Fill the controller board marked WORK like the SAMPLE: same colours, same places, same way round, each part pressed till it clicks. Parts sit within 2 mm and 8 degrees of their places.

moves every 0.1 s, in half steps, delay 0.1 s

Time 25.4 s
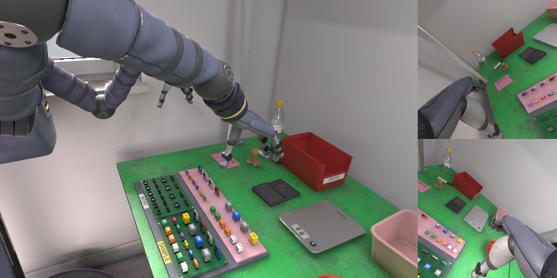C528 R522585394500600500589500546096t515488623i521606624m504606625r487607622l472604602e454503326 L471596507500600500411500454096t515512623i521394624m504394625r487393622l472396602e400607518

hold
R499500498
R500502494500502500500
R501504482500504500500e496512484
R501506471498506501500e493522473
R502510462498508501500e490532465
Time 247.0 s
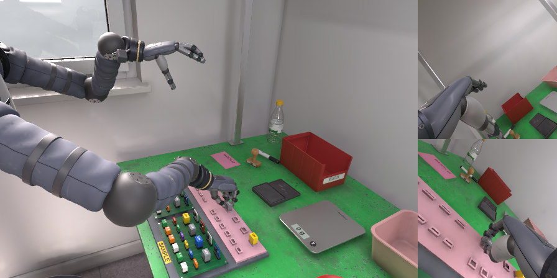C528 R517658442522598500584481551004t512541622i523554624m506567628r489543556l478542551e466585356 L484559471566574513427567485096t515512623i521394624m504394625r487393622l472396602e397589514

Rt501505498m500493498
R502500499t500502499i500499500m500498499
R503498501t500499500i500501500m500501500
R503498503t500498500i500503500m500502500
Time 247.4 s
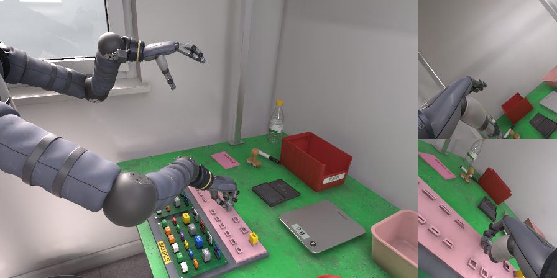C528 R517658442522598500584481551005t512541622i523554624m506567629r489543556l478542551e466585356 L484559471566574513427567485096t515512623i521394624m504394625r487393622l472396602e397589514

R504498505t500497500i500504500m500503499
R504498505t500496500i500505500m500504499
R503498503t502492502i500506501m500500499r500498504l500499504
R503498501t503490502i500506501m500497498r500499503l500499503
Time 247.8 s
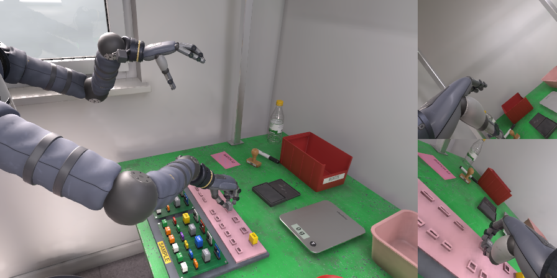C528 R517657443522598500584481551014t511536622i523559624m506571628r489543556l478541551e466585357 L484559471566574513427567485096t515512623i521394624m504394625r487393622l472396602e397589514

R503498501t503493502i500505501m500495498r500498506l501498505
Rl501500503
Rl500500503
Rr500500502l500500503
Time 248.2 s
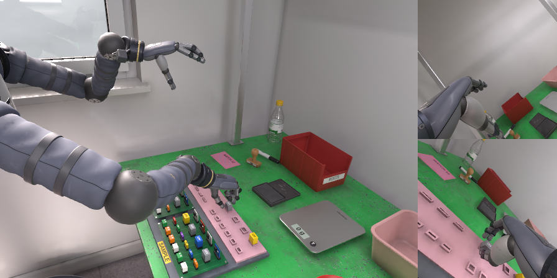C528 R518657443522598500584481551023t515528624i523565625m506567626r490540562l478540556e466585357 L484559471566574513427567485096t515512623i521394624m504394625r487393622l472396602e397589514

Rm500499500r500500502l500500502
Rt500502500i500499500m500497499r500500503l501499502
R503500497500504506500t501505499
R506498493501508513500t500502500m500498500
R507494495502510516500t500504499i500499500m500498499
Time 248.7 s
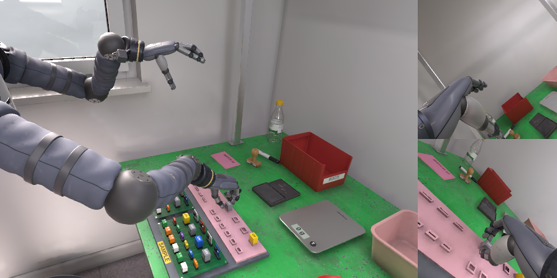C528 R518657442520598500585483550019t515530624i523564625m506564625r490540565l478539559e466585358 L484559471566574513427567485096t515512623i521394624m504394625r487393622l472396602e397589514

R506496493504510520500t500499500m500500501
R508496492503510518500t500504499i500499500m500498499
R508496492502508516500t501510497i500496499m500495498r500500497l501500498
Rt500498501i500500501m500501500r500500501l501500500
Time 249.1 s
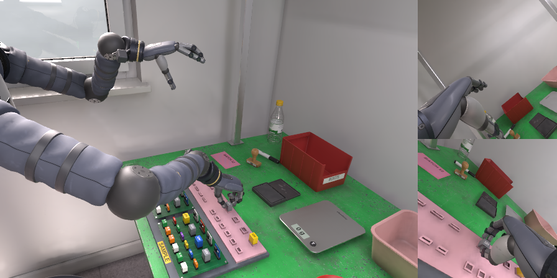C528 R519657441507600501590493544016t515532624i523563625m506563625r490540566l479539559e467583358 L484559471566574513427567485096t515512623i521394624m504394625r487393622l472396602e397589514

Rl500500501
Rt500495502r500500502
Rt500497501
Rt500499500
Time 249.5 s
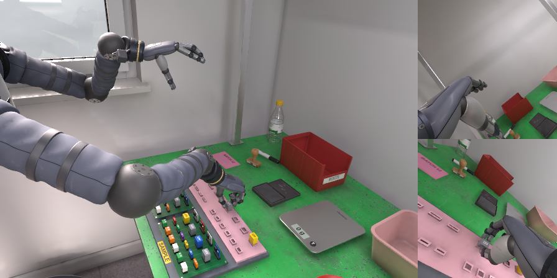C528 R519656441503600501591496542019t515530625i523563626m506564625r490540566l478539560e468582358 L484559471566574513427567485096t515512623i521394624m504394625r487393622l472396602e397589514

Rt500501499
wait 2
Rt500504500i500494499m500496500
Rm500495500
Rt500504500i500494500m500495500
Rt500501500i500499500m500499500
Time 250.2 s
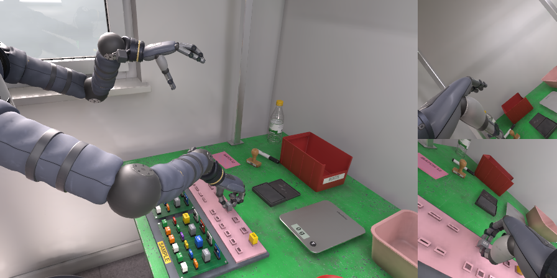C528 R519656441504600501591496542014t515532624i524560625m506561625r490540566l478539560e468582358 L484559471566574513427567485096t515512623i521394624m504394625r487393622l472396602e397589514

Rt500506498i499497499m500498499r500500499l501500499
R499500498t501512496i499495497m499496497r500500497l501500497
Rt501515495i499493497m499494497
Rr500500497l501500497
R500498500i499492498m500494498r500500497l501500497
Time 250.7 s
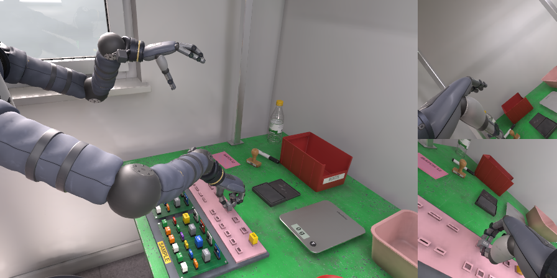C528 R519656440503600501591496542012t515533624i524560625m506560625r490540564l479539557e468582358 L484559471566574513427567485096t515512623i521394624m504394625r487393622l472396602e397589514

R500490500
R500480500r500500497l500500498
R498464501r500501497l500500498e508478492
R493454503501500502500
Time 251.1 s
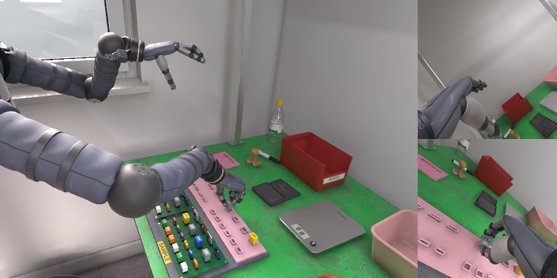C528 R519654441503600501591496542011t515533624i524559626m506560625r490540561l479539555e468581358 L484559471566574513427567485096t515512623i521394624m504394625r487393622l472396602e397589514

R469454515503500503500r500501498l500501498
R444466527505500502500
R421482539508500503500
R406494545509500505500t502513496r500501499l500501499
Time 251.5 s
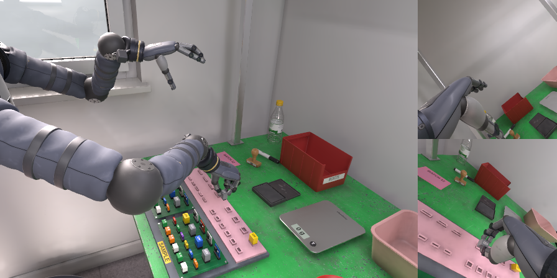C528 R513645444502600504591496542011t515533624i524559626m506560625r490541558l479540552e469578356 L484559471566574513427567485096t515512623i521394624m504394625r487393622l472396602e397589514

R402498547509500505500e496516517
R402500547509500505500e496516521
R402500547509500505500r499501499l500501499e494522526
R402502547509500505500e491528530
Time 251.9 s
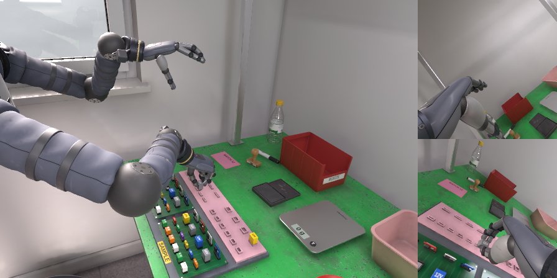C528 R493645454499599510591497542011t515533624i524559626m506560625r490542557l478541551e468581358 L484559471566574513427567485096t515512623i521394624m504394625r487393622l472396602e397588514

R406506545509500505500e488532535
R415512541508500503500e486532534
R437524530505500502500e485530528
R459532521505500502500
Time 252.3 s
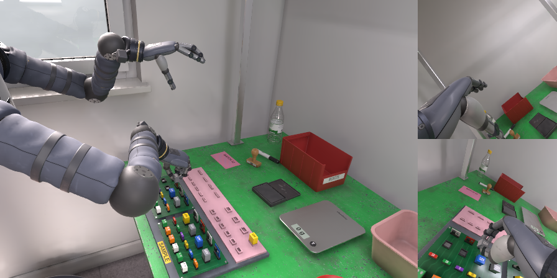C528 R473646463496599517591497541011t515533624i524559626m506560625r490542556l478542551e465588366 L484559471566574513427567485096t515512623i521394624m504394625r487393622l472396602e397589514

R480532510
R494524502
R502514499
hold
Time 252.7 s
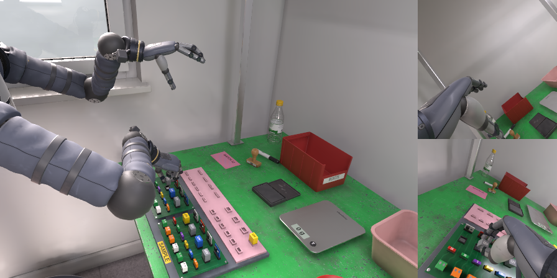C528 R467652466495598519591497541011t515533624i524559626m506560625r490542556l478542551e463593368 L484559471566574513427567485096t515512623i521394624m504394625r487393622l472396602e397589514

R500502500
hold
hold
hold
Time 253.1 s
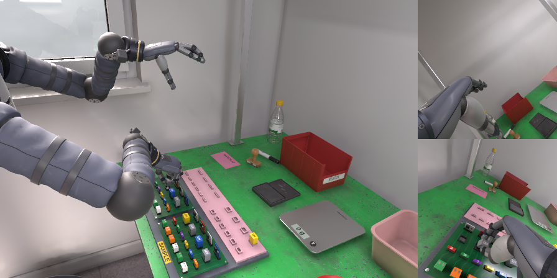C528 R467653466495598519591497541011t515533624i524559626m506560625r490542556l478542551e463593368 L484559471566574513427567485096t515512623i521394624m504394625r487393622l472396602e397589514

hold
R497502499498504501500t503520493i498489496m499490496r500501500
R496506500496508500500t503523491i497487495m499488495
R496506500t503524491i497486495
R498506501
R502506499500502500500
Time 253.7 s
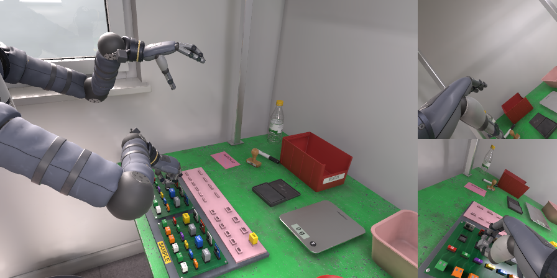C528 R467654466496598517593497538011t515533624i523559625m506559625r490543556l478542551e462594370 L484559471566574513427567485096t515512623i521394624m504394625r487393622l472396602e397589514

R500508500497502499500
R497510503487500495500
R493512509474500489500
R493514509471500488500e496494558
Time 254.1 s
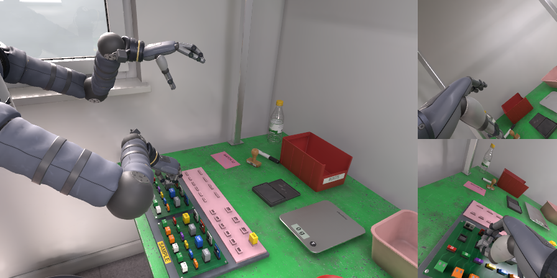C528 R467655466498599514593497537011t515533624i523559626m506559625r490543556l478542551e462594372 L483558471566574513427567485096t515512623i521394624m504394625r487393622l472396602e397589514

R494518507476500490500e496494547
hold
R498516496494500500500
hold
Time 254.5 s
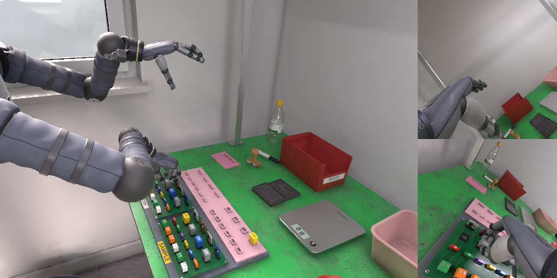C528 R466655468505600499593495538010t515534624i523559626m506559625r490543556l478542551e461593381 L483558471566574513427567485096t515512623i521394624m504394625r487393622l472396602e397588514

hold
R498516494500500500500t503530487i498483493m500487494l501500501
R498518494500498500500t506545474i496475488m499479489
R498522494500498500500t508550467i495472485m498476486
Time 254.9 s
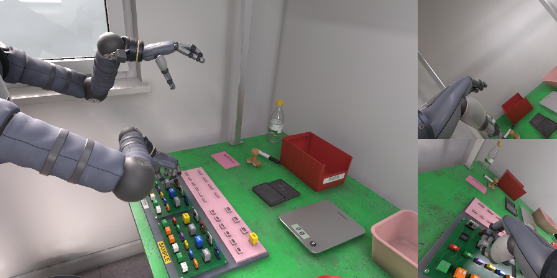C528 R466655468505600499593495538010t515534624i524559626m506559625r490543556l478542551e461593382 L483558471566574513427567485096t515512623i521394624m504394625r487393622l472396602e397589514

R499526492
R499530492t508549466m498475485
R499532492
hold
